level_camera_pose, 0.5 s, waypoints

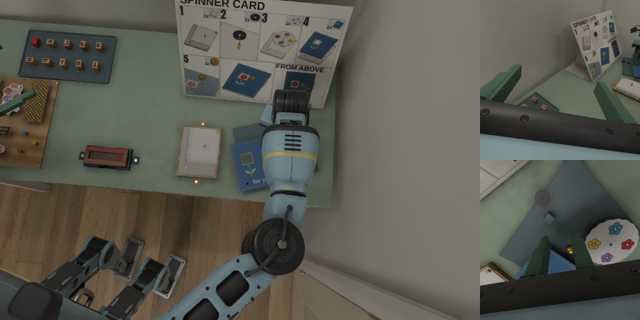R 110 894 268, 1 100 0, 92 -1 -39, 30. L -498 672 344, 77 18 61, 55 28 -79, 110. Base. Camera 946, 0 98 21, 100 0 0
R528724317501600500592499461030 L375668336577518561555528421110 B500500500

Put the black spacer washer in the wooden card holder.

B551510500
